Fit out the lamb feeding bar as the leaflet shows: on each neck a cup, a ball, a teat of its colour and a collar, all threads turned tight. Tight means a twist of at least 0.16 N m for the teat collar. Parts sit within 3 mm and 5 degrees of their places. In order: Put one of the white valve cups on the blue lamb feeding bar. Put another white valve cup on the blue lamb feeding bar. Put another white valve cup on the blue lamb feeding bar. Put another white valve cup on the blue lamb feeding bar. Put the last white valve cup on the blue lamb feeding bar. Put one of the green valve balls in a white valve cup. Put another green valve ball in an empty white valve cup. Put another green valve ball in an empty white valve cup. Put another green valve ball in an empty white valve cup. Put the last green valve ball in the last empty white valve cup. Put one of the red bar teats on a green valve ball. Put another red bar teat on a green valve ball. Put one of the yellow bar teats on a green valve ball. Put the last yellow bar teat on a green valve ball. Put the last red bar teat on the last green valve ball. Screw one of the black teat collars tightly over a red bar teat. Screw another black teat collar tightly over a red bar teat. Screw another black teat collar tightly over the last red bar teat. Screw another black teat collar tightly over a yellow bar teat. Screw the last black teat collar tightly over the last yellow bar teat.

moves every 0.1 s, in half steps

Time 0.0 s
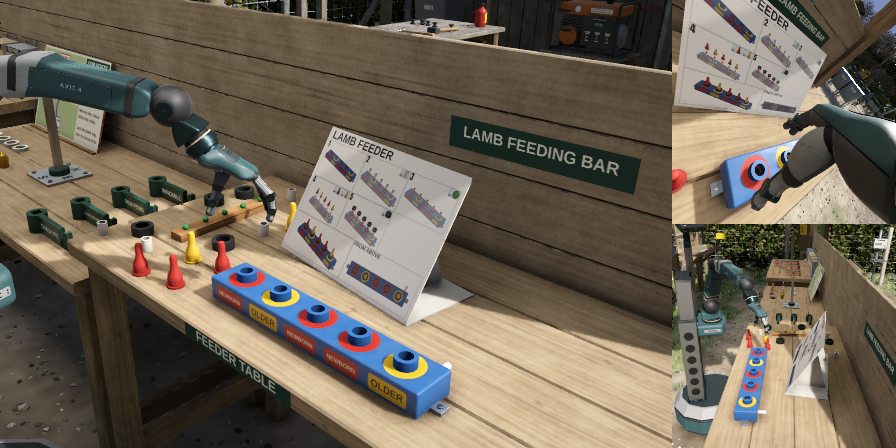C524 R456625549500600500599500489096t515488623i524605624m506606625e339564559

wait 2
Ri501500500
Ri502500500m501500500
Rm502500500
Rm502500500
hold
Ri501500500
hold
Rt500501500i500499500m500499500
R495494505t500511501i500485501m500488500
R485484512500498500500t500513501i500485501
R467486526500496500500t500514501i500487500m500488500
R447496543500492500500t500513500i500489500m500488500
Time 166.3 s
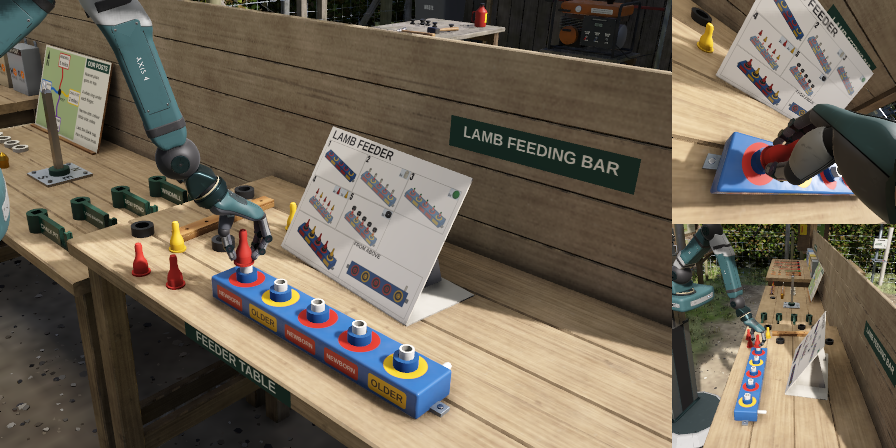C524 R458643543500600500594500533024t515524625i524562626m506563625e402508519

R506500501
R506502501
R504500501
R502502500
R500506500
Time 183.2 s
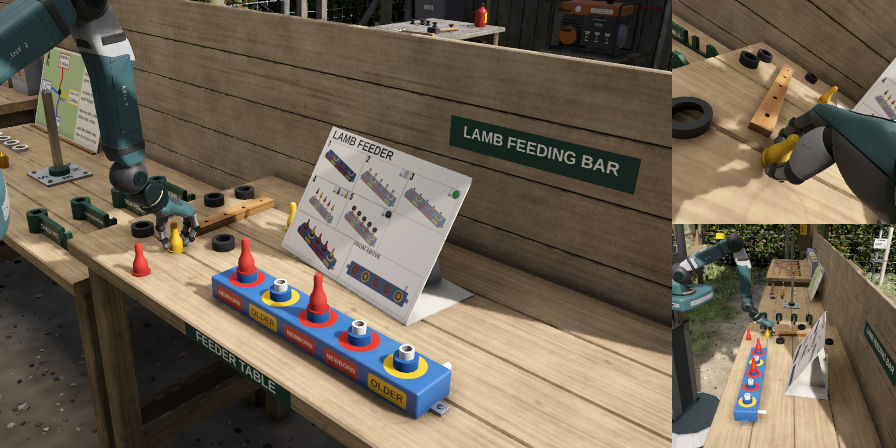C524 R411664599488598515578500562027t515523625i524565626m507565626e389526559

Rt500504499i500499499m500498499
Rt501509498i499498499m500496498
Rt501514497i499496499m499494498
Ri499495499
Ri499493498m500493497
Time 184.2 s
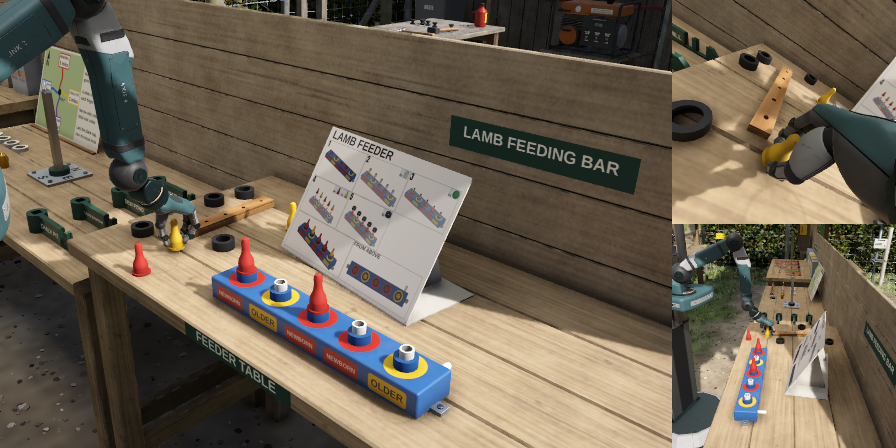C524 R411663599488598515578500562024t515525624i524564625m507564625e388525558

R511432489500504500500m499493498
R521416477500508500500
R533414460500512500500
R546422446500516500500
R554434435500520500500
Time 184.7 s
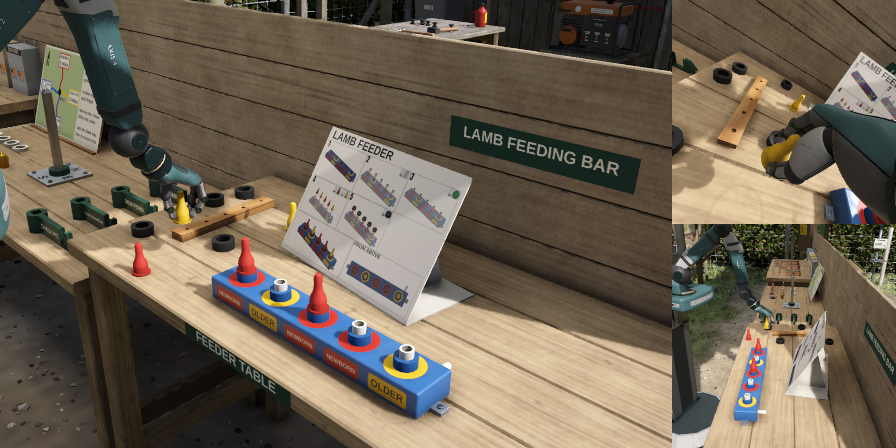C524 R420641590490598517584500554024t515525625i524564625m506564625e385508544

R562444428500522500500
R567454423498524500500
R569460421498524500500
R571466419500526500500
R570472417500526500500
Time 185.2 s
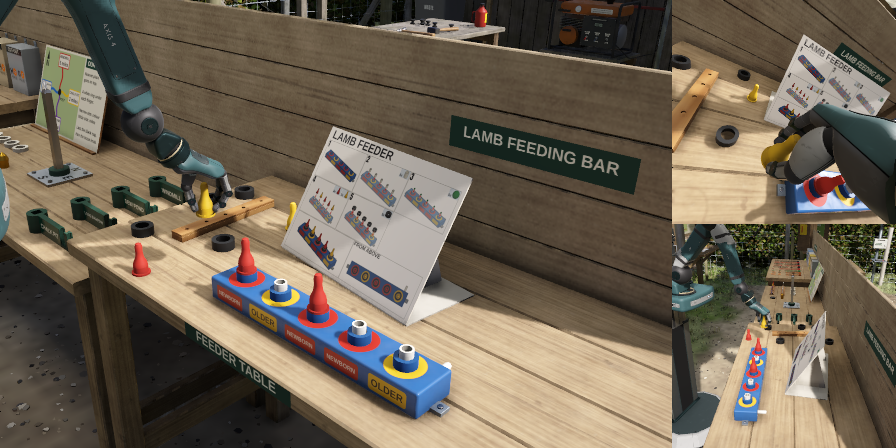C524 R437630570493598519594500533024t515525625i524564625m506564625e385499528

R572476415498526500500
R574478414498526500500
R574480414500524498500t500514496
R574486412500524498500
R574492412500524500500
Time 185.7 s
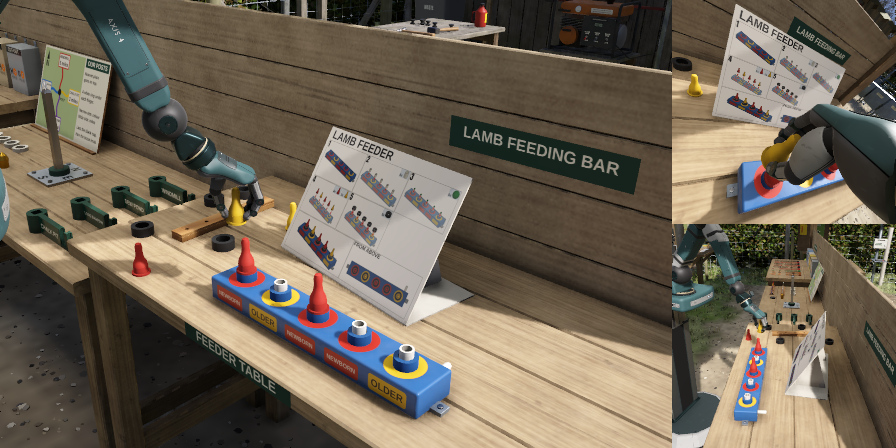C524 R456625548498598519599500511024t515525624i524564625m506564626e388497517

R574500412500524500500
R572510413500522500500
R568522417498520498500
R560542428498516500500
R547558442500514500500
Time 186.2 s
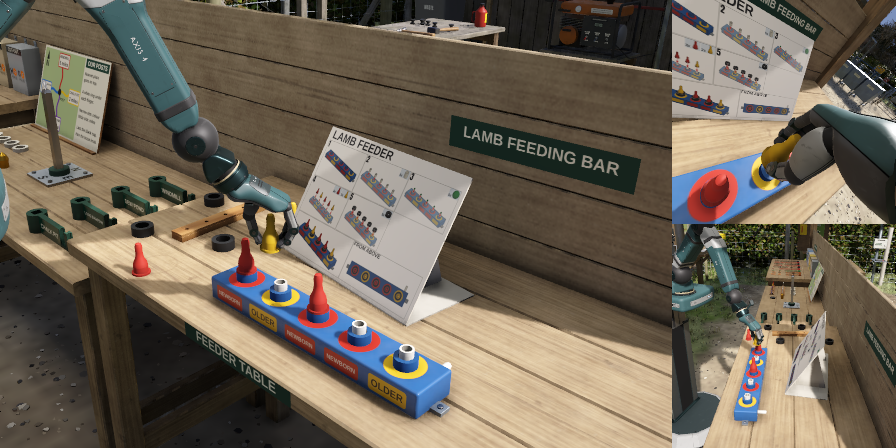C524 R473631529501598519600501493024t515525624i524564625m506564626e398503510

R530562462500508498500
R514556480500504498500
R505542491
R501528496
R500514498
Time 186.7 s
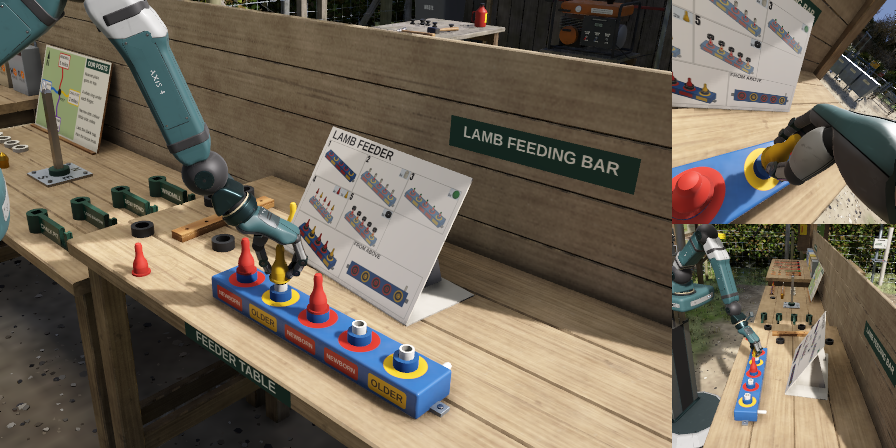C524 R476642525502598519599500489024t515525624i524564625m506564626e408512509

hold
hold
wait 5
R502502500
R502504502
R502508502
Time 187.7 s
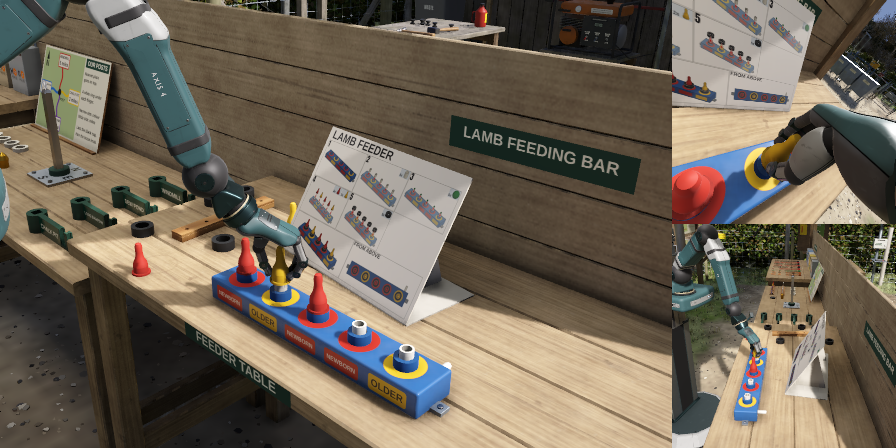C524 R477643525502598519599500489024t515525624i524564625m506564626e409513509

R500510500
R500510500
R500510500
R500510500
R500510500
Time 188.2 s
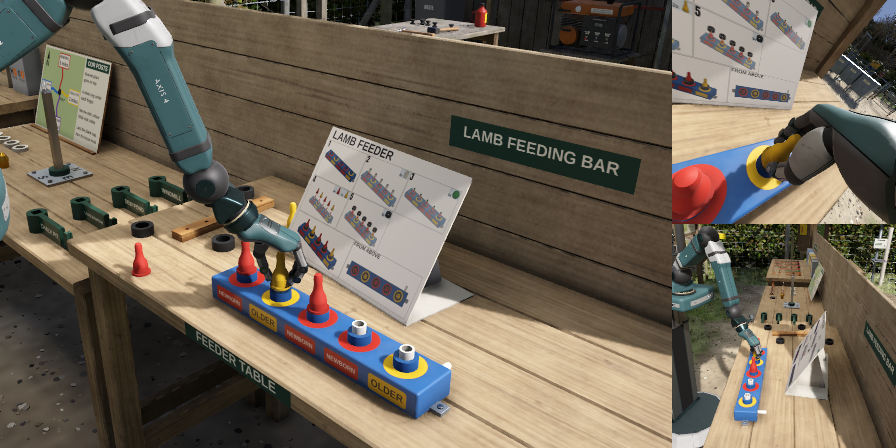C524 R477646525502598519599500489024t515525624i524564625m506564626e410515509

R500510500
R500508500
hold
hold
R500500498
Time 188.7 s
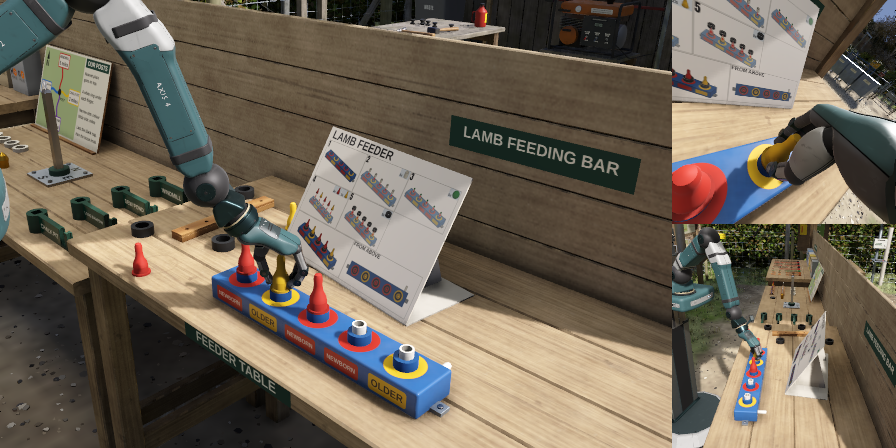C524 R477647525502598519599500489024t515525624i524564625m506564626e411516509

hold
hold
Rt500510498i499495499m500495498
Rt500503499i500498499m500498499
Rt500499500i500501500m500501500
Rt500497500i500503500m500503500
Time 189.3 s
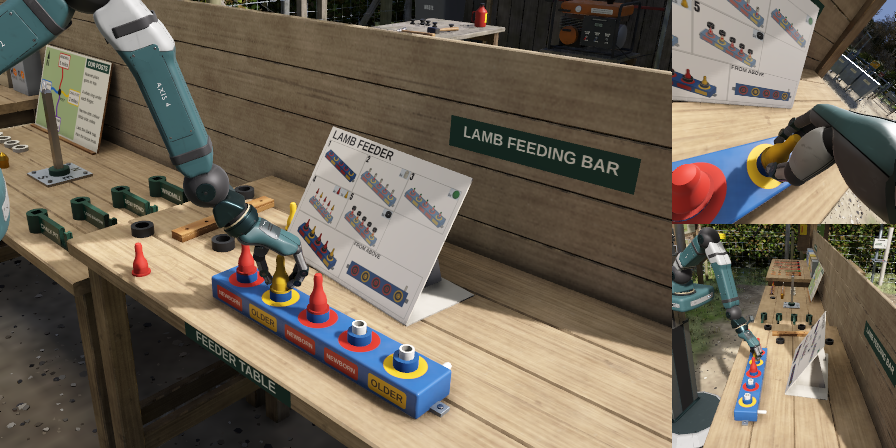C524 R477647525502598519599500489026t515523624i524565625m506565626e411516509

Rt500496500i500505500m500505500
Rt500494500i500508500m500509500
Rt500498500i500506500m500506500
hold
hold
Rt500501500
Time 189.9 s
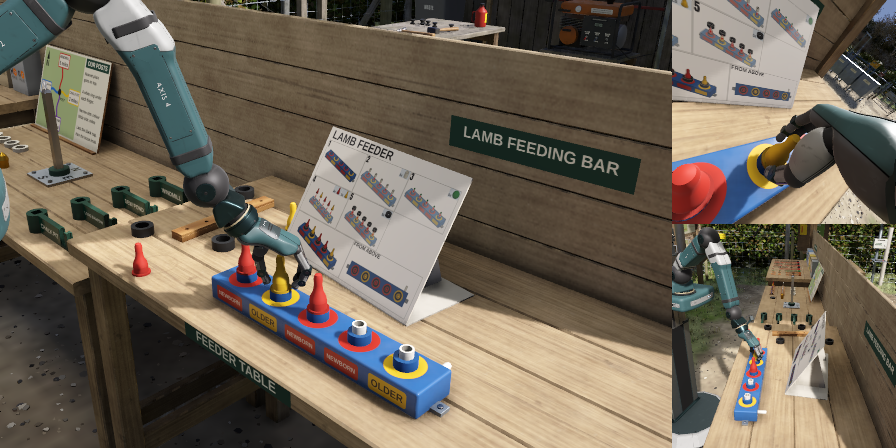C524 R477647525502598519599500489039t515520624i524573625m506573626e411516509

hold
hold
R500480502t500488500i500512500m500512500
R499456506500498500500t500487500i500513500m500513500
R495436527498492500500i500511500
R492428551498486500500
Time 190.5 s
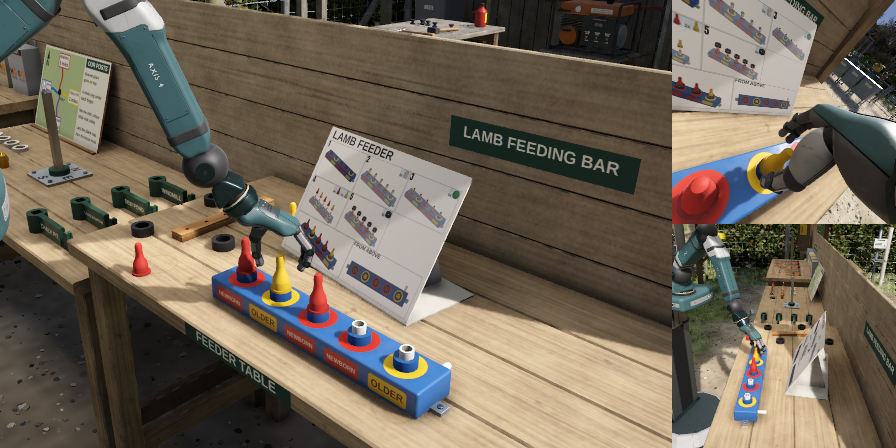C524 R476637529501598518600500493063t515508624i524586625m506586626e406510510

R489436578498480500500
R486450598496474500500
R485464611496470499500
R486472615496470499500
R486478619494468499500
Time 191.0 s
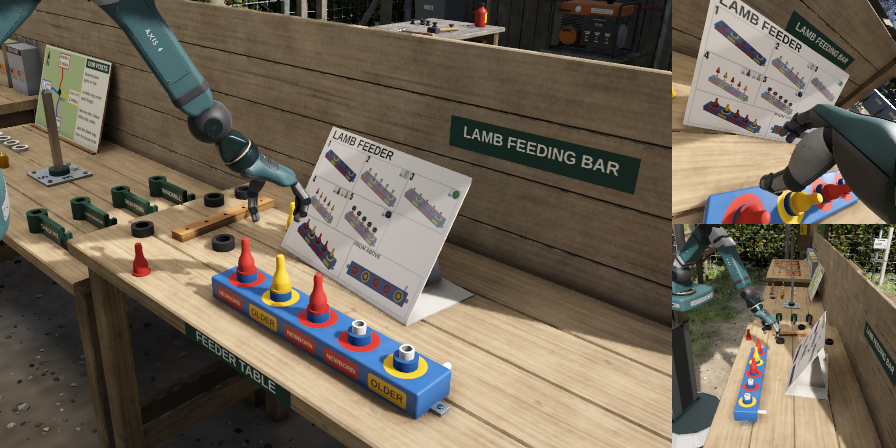C524 R473626555498599514598499518064t515507624i524587626m506586626e397504519

R488480618494468499500
R490482618494470499500
R494480618494470499500
R499480619494472497500
R502480617496472497500
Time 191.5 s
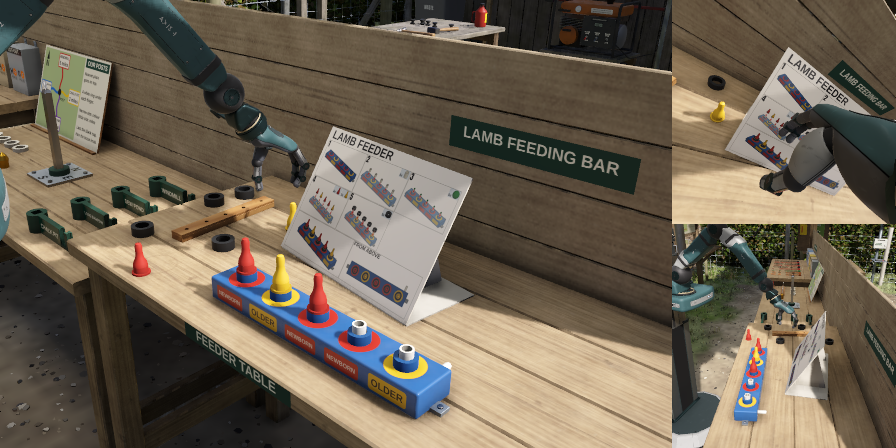C524 R472622582497600507591500542064t515507624i524587626m506586626e395507530

R506480616496474497500
R508482616496476497500
R510492616496476497500
R512504613496478497500
R513530603498482496500
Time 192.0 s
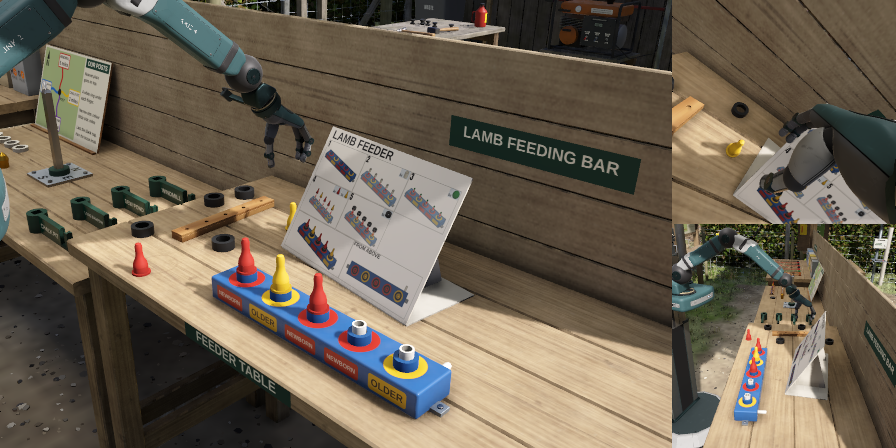C524 R475619615499600501578501563064t515507624i524587625m506586626e398518544

R511556589500486496500
R508580566500490498500
R505590544
R503582524502498500500
R501568510502498498500
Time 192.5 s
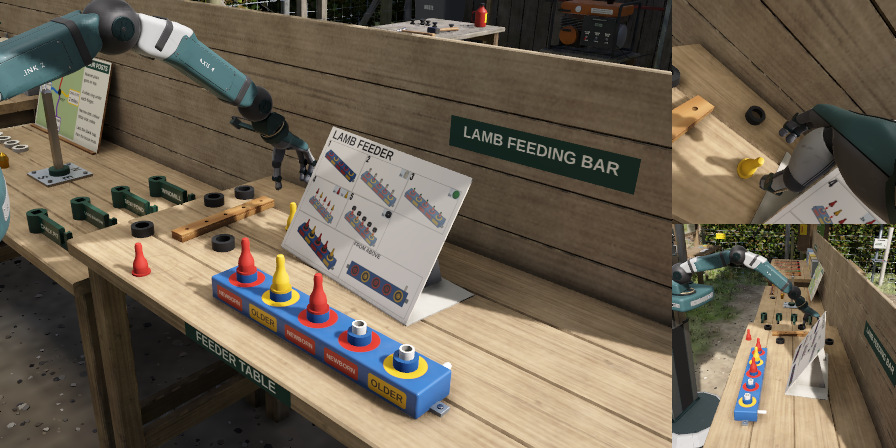C524 R476639628499600500573501568064t515507624i524587625m506586626e403539554

R500548502
R500532500
R500514500
R500506498
hold
hold
